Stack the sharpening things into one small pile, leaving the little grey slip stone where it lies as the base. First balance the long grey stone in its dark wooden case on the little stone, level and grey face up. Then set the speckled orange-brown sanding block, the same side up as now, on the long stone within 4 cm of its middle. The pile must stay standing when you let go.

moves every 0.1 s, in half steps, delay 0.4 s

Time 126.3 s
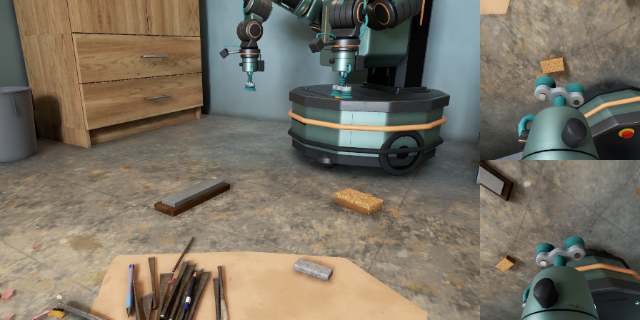C517 R512531558500600500479500598040e517432616 L566526471500600500479500598040e581398486

hold
L492500500500502500500
L477500504500508500500
L452504507500514500500
L427510511500518500500
L408516513500520500500
L404520514500520500500
L402526514500520502500
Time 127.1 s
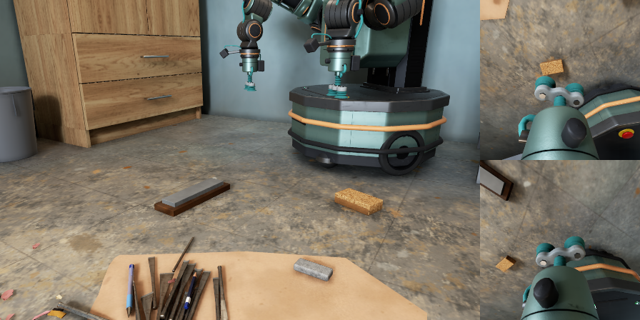C517 R512531558499600500479499598040e517432616 L563526471500600500483500598040e579398487

L404530512500520502500
L406534513502520502500
L406540515502520502500
L410544513500520502500
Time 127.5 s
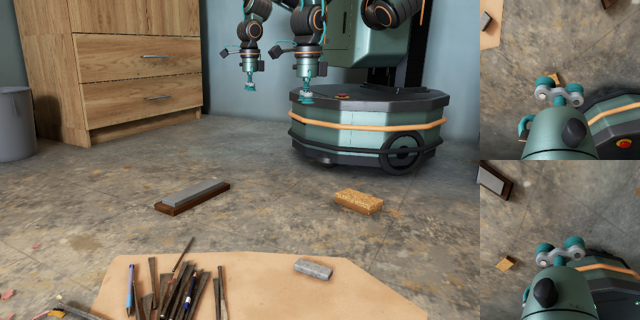C517 R512531558499600500479499598040e517432616 L542530474501600499498501600040e567403491

L410544511500522500500
L410548511500522500500
L412552512500520502500
L416554513500520502500
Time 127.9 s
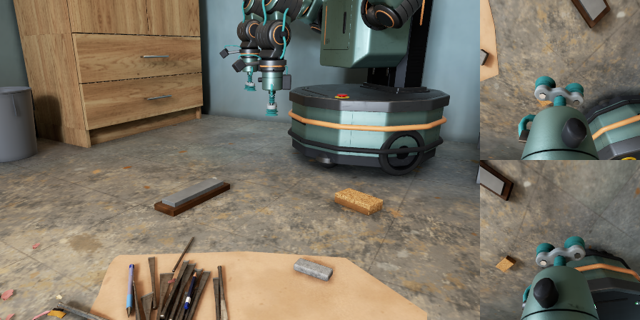C517 R512531558499600500479499598040e517432615 L521538477500600500513500599040e554414494

L419558511500520502500
L419564509500522502500
L423566508500522502500
L427570509500520502500
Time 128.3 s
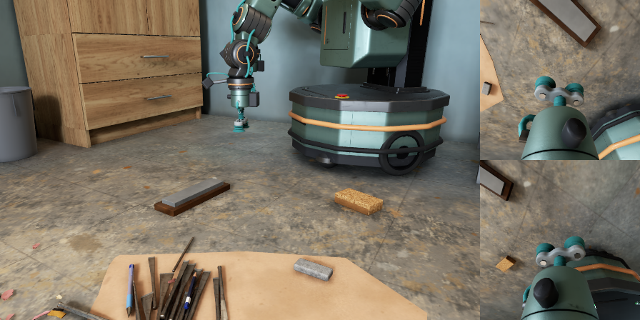C517 R512531558499600500479499598040e517432616 L502549480501600500529500596040e543429497

L431574507499520504500
L444576506499520504500
L458572504500520502500
L473558501500518502500
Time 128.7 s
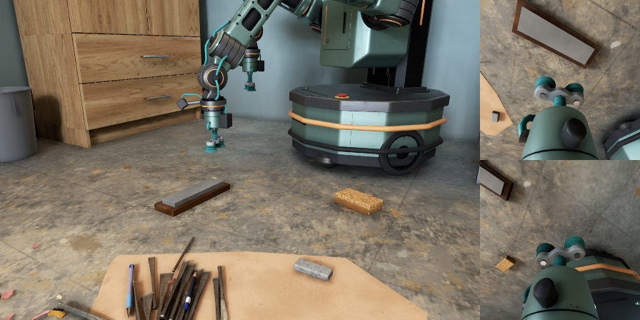C517 R512531558499600500479500598040e517432616 L484563482501600500544499590040e534449500

L488538498500512502500
L496520497500506502500
hold
hold
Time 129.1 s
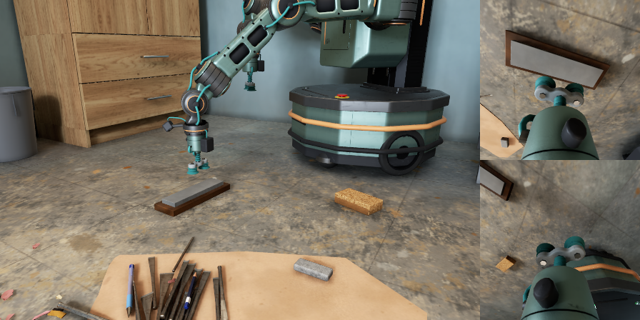C517 R512531558499600500479499598040e517432616 L473579484501600500557499582040e532474502

hold
L500502500500500502460
L498512502498500502500
L493522505
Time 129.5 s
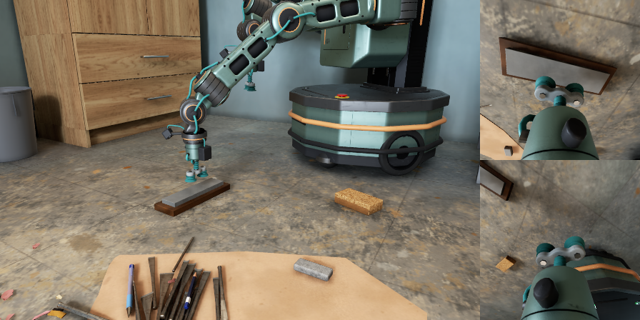C517 R512531558499600500479499598040e517432616 L472583484500600500561499580040e532481502

L493530505498500502500
L493528505
L495522503
L498518502
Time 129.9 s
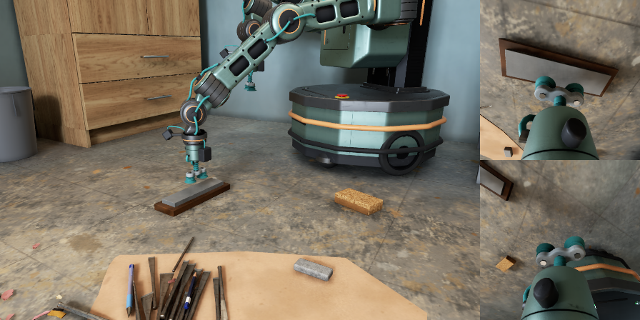C517 R512531558499600500479500598040e517432615 L472585484500600499561501580000e532482503

L500512500
L500510500
hold
hold
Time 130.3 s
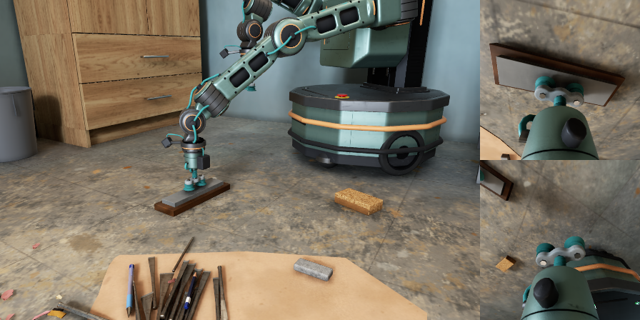C517 R512531558499600500479499598040e517432616 L470591485499600499561501580000e534491504

L498492498
L501478494500498502500
L509452483500492502500
L518434471500484500500
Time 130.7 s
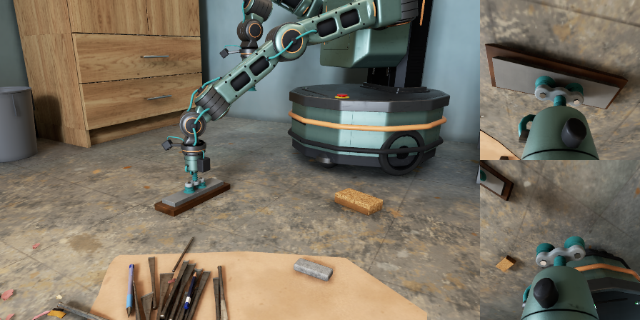C517 R512531558499600500479500598040e517432615 L470592485499600499561501580000e535494504

L529430455500474500500
L537436442500468500500
L543446435500466498500
L546458429500464498500
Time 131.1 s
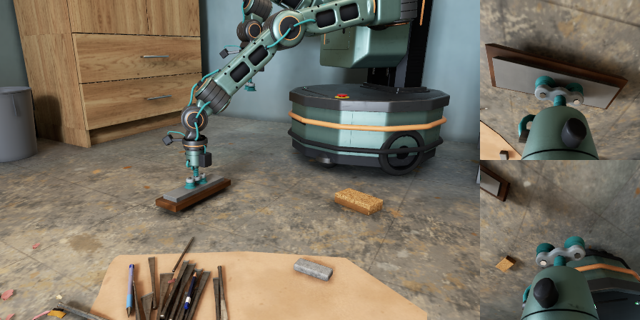C517 R512531558500600500479499598040e517432616 L472586483498600499557502582000e533486503

L548466428500464500500
L548468428500464500500
L549472426498464500500
L549476424498466498500
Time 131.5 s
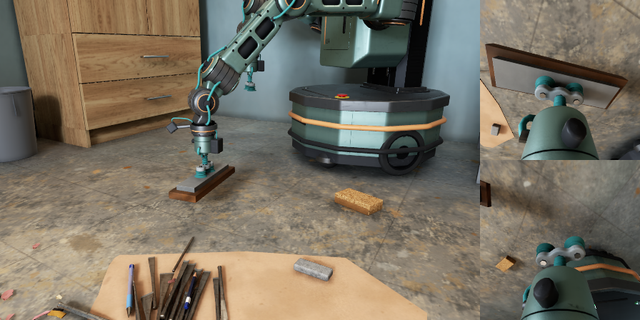C517 R512531558500600500479499598040e517432615 L481575470499600499535502594000e534468495

L551480424500466498500
L551482424500464500500
L551482426500464500500
L551484426500466500500
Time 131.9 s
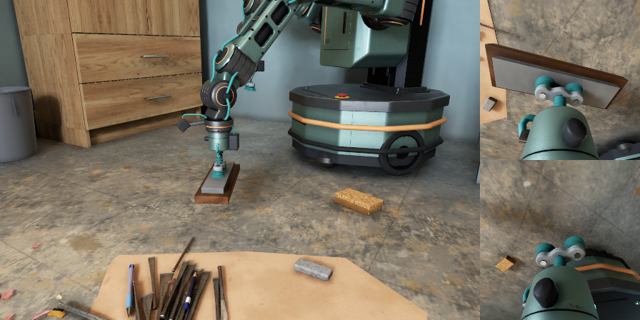C517 R512531558500600500479499598040e517432616 L492569454500600498508502600000e539460484

L551488422498466500500
L549490424498466500500
L551492424500466500500
L551492424500464500500
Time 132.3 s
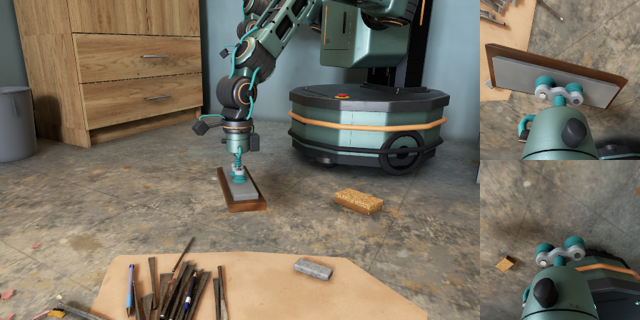C517 R512531558500600500479500598040e517432616 L503566437501600499481501598000e546457473

L551496422498464500500
L551498424498466500500
L551502424500466500500
L549504426500466502500
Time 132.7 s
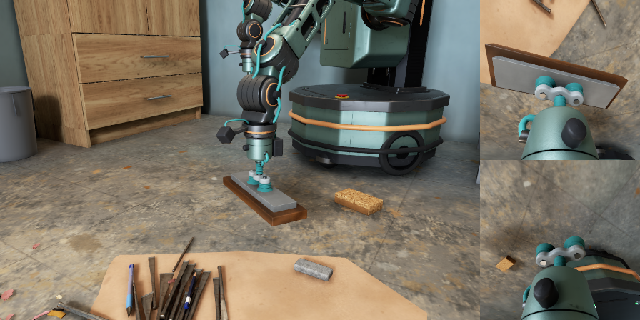C517 R512531558500600500479499598040e517432616 L515565420501600499455501589000e554458464

L545508433498464500500
L539512444498466500500
L523514464498476500500
L512512480500486500500
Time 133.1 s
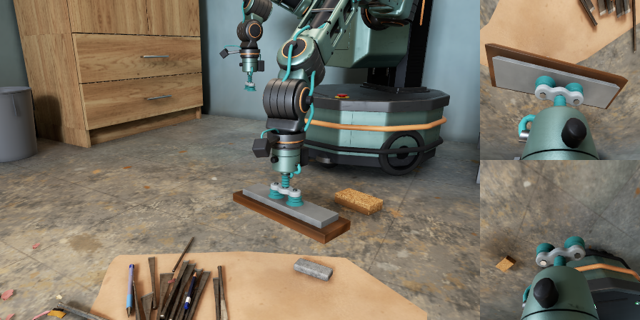C517 R512531558499600500479499598040e517432616 L526566403501600499433501574000e563464455

L503504493500494500500
hold
hold
L504510503
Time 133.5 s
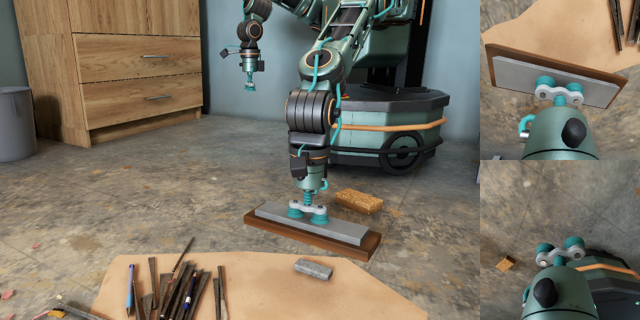C517 R512531558499600500479499598040e517432616 L533570393502600499418502557000e569473451

L507528505500498500500
L511544508
L511550508
L511546508
L507536505498500502500
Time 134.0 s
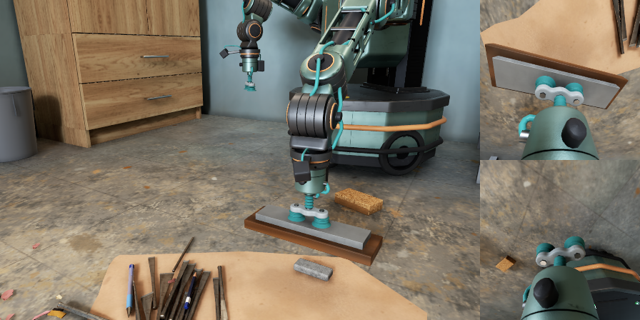C517 R512531558499600500479500598040e517432616 L533572393501600499417502556000e570477451

L504522503
L502514500
L500510500
L498506500
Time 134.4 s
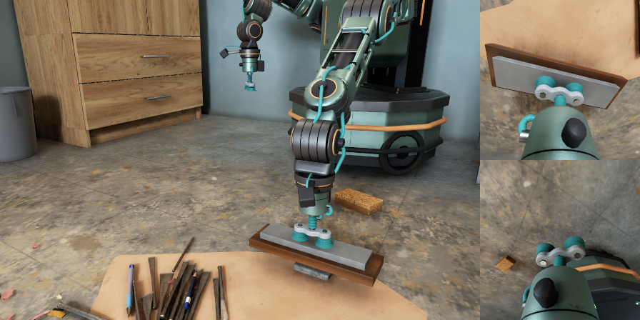C517 R512531558500600500479499598040e517432616 L536583395502600500417501555000e571486452

L498502500
L500500500
hold
hold
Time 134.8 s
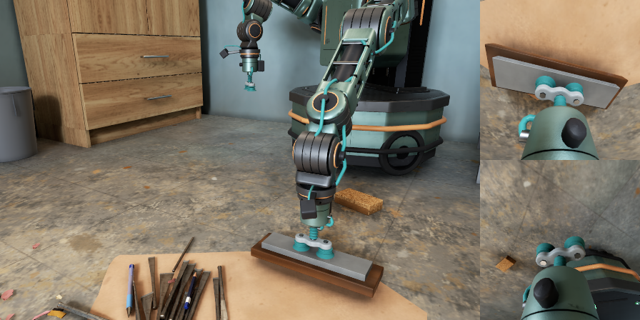C517 R512531558500600500479499598040e517432616 L536588395501600499417501555000e572490453

L500504500500500500530
hold
hold
hold
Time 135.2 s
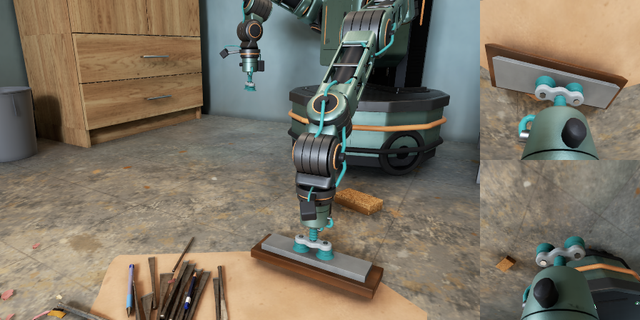C517 R512531558499600500479500598040e517432615 L536588395501600499417501555000e572491453

hold
hold
L500492500
L502480502
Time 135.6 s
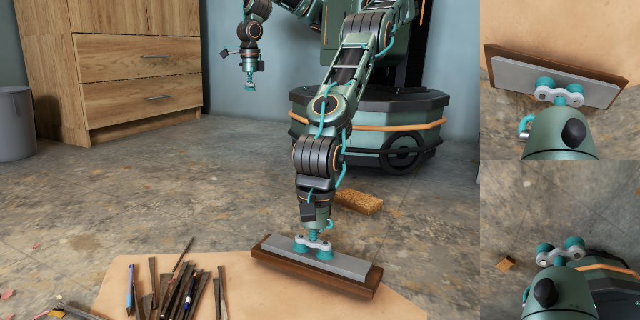C517 R512531558499600500479499598040e517432615 L536589395501600499417501555040e572492453

L508462514500502500500
L520444534500504500500
L534438555500506500500
L547444576502510498500e525374486
L553458587502512498500e530396491
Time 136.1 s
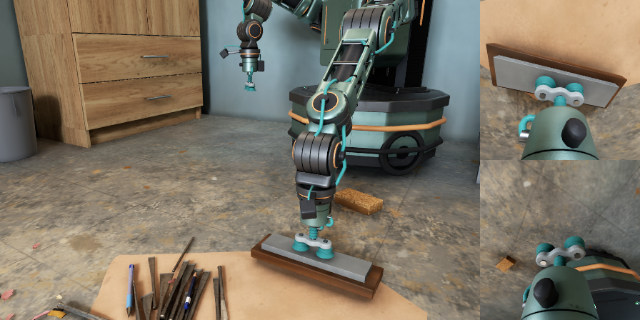C517 R512531558499600500479499598040e517432615 L536587395501600499417501555040e571489452

L558470592500512498500
L559478595500512498500
L557484594502512498500
L559492595502512498500
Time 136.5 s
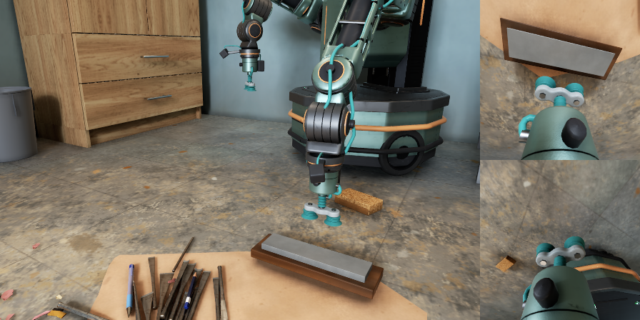C517 R512531558500600500479499598040e517432615 L543575407500600499420501560040e573462449

L559498595502512500500
L559504595502512500500
L557510594502512500500
L557518594500512498500
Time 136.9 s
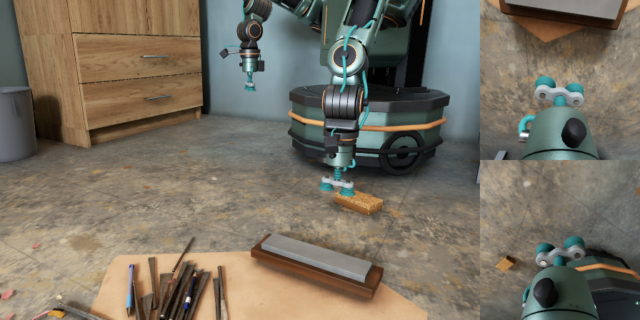C517 R512531558500600500479499598040e517432616 L556570427500600499425501567040e580445449

L556526590500512498500
L550536581502512500500
L541546565502512500500
L528546546502510500500e494558489
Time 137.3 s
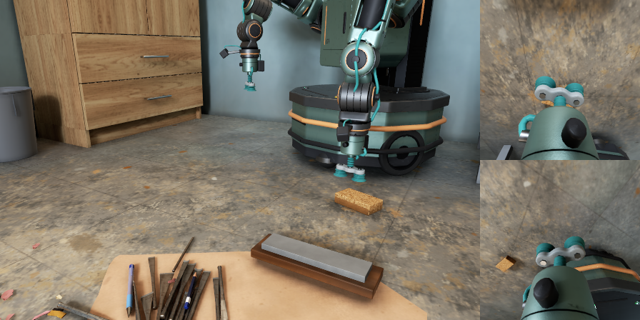C517 R512531558500600500479499598040e517432616 L569571448500600499432500573040e582441449

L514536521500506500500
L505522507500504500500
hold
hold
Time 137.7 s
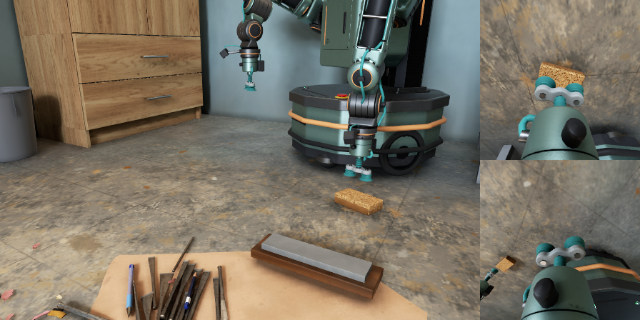C517 R512531558499600500479499598040e517432616 L580579466500600500439500579040e579450448

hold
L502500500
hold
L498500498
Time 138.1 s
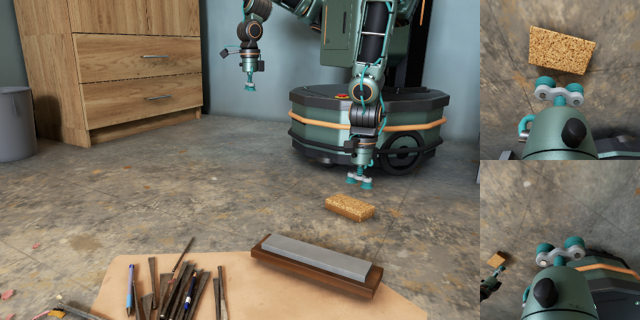C517 R512531558499600500479499598040e517432615 L582584469500600500442500582040e578456447

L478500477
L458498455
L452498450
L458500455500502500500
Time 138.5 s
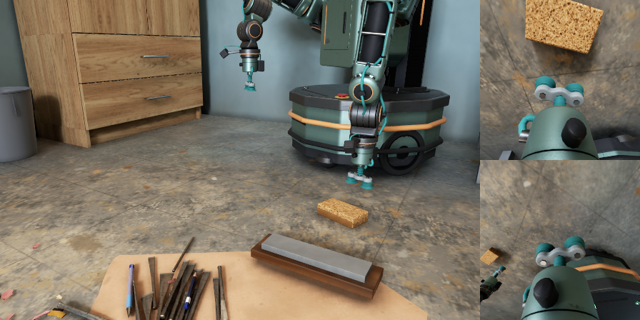C517 R512531558499600500479499598040e517432615 L582584469500600500442500582040e578456447

L475500473
hold
hold
hold
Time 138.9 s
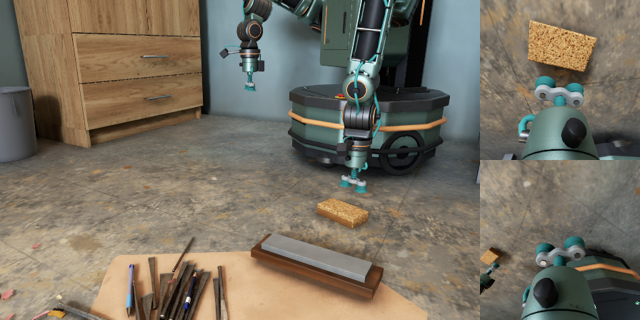C517 R512531558499600500479499598040e517432615 L575584461500600500442500581040e577454448

L492506490500498500460
L483510481500494500500
L480514476500494500500
L482518478500494500500
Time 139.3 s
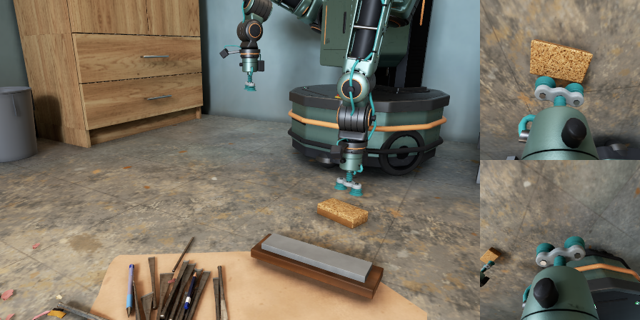C517 R512531558499600500479499598040e517432615 L571584457500600500443500582040e576454448

L488522486
L493522493500498502500
L497518495
L500514498
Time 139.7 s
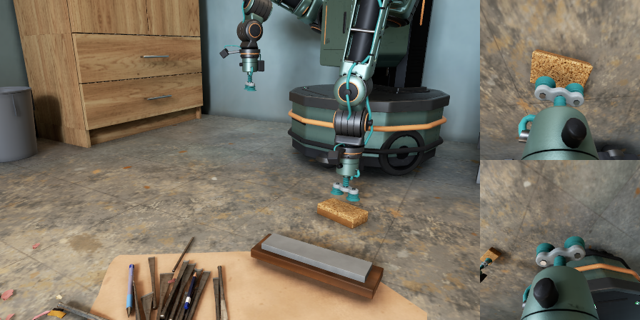C517 R512531558499600500479500598040e517432615 L568587453500600500440500580000e575456448

L500510500
L500508500
hold
hold
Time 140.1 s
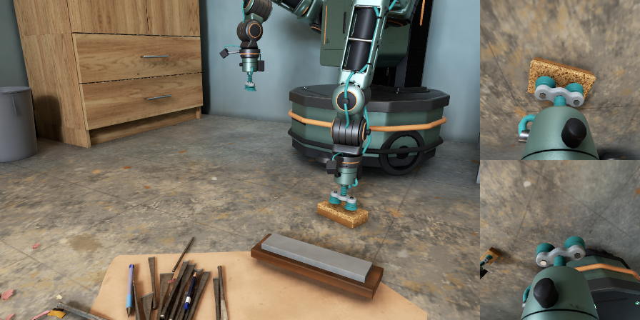C517 R512531558499600500479499598040e517432615 L567591452500600500439500579000e574460448

hold
L500488500
L498472498
L492448486500498500500
L485430471500494500500e527436497
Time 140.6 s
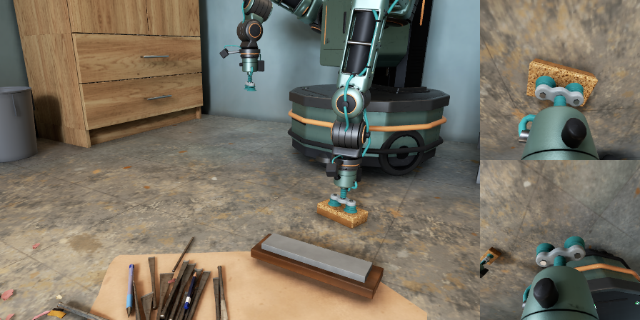C517 R512531558499600500479500598040e517432615 L567592452500600500439500579000e574462448

L476428453500490498500e527440499
L465434436500488498500
L459444425500488500500
L457456416500488500500
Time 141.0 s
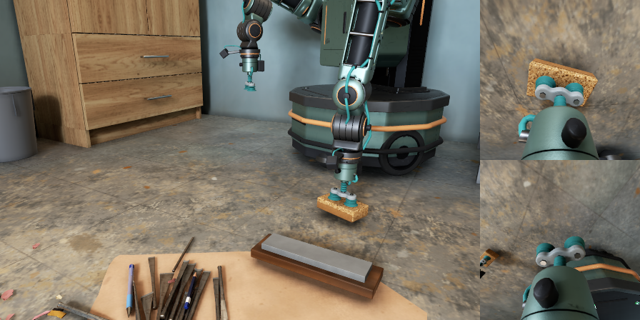C517 R512531558500600500479499598040e517432615 L566586450499600500438500579000e576456448

L454468412500488500500
L454476408498488500500
L452486408498488500500
L452494408500488500500
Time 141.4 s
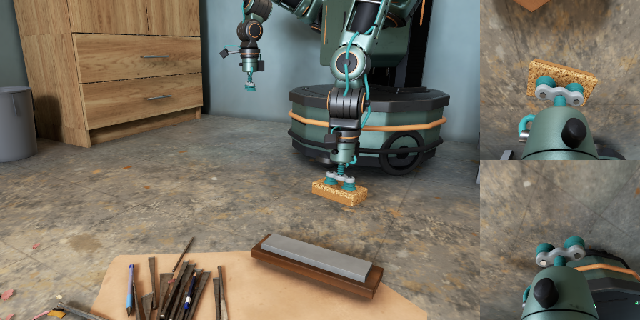C517 R512531558500600500479500598040e516432615 L559571437500600500432500573000e581444448

L452506408500486502500
L456518410498486502500
L462532424498488502500
L470542443498490502500
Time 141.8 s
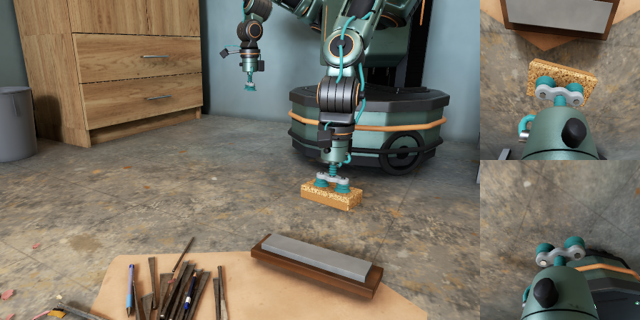C517 R512531558499600500479500598040e517432615 L549566417500600500425500566000e579447448

L484540466498492502500
L494530487498494502500
L499514496
hold
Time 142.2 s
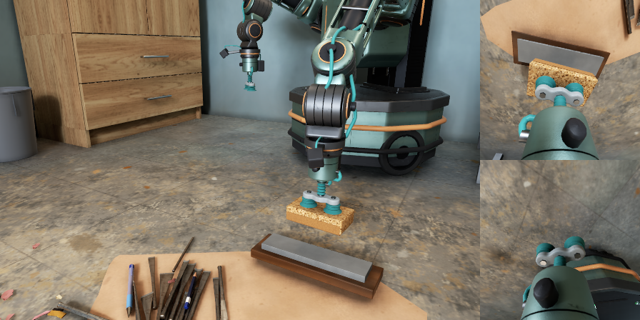C517 R512531558499600500479500598040e517432615 L539569399500600501419500558000e573464448

hold
L502514500502498500500
L502526498
L502526500
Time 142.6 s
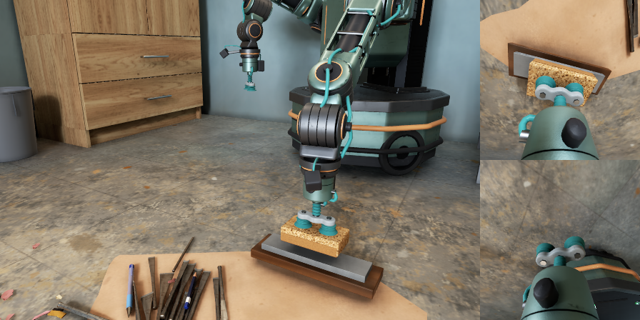C517 R512531558499600500479500598040e517432615 L537575394500600500416500555000e572476449

L502518500
L500512500
L500510500
hold
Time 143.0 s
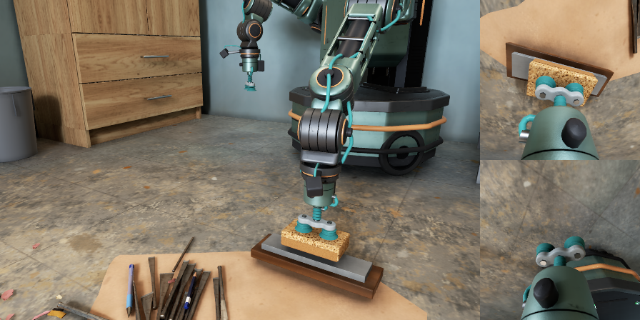C517 R512531558499600500479499598040e517432615 L537578394499600500416499554000e572479450

hold
hold
L500504502500500500530
hold
